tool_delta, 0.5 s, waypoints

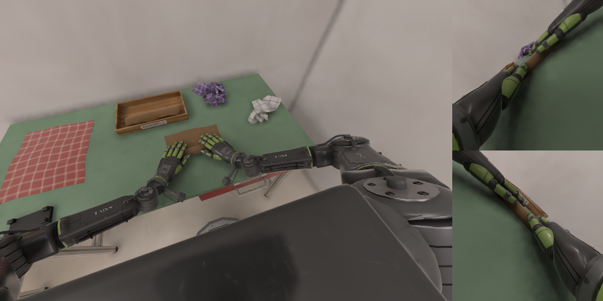R -56 616 355, -35 88 32, -66 -47 59, 28, tips 55 104 74, 27 141 100, 4 153 102, -17 145 97, -40 123 85. L -203 618 304, 9 88 47, -18 47 -86, 29, tips 55 -104 75, 26 -142 98, 4 -153 102, -17 -144 97, -40 -122 85. Base. Head -18 58. Camera 1433, 0 85 53, 100 0 0

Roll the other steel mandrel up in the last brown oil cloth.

R508497477500500500501t500500500i500502498m500500500r500500500l500499501 L500504504498500500499t500500500i500503503m500500500r500500500l500500500 B500500500 E501500
